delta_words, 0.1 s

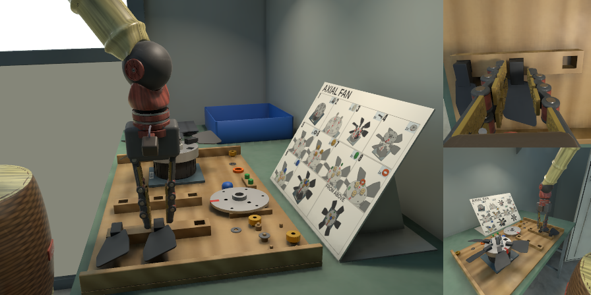R -131 318 668, -2 100 8, 99 1 17, 28. Base. Camera 387, -1 28 96, 100 3 0

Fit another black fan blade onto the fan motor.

R down 10 away 1 tipaway 0 B500500500
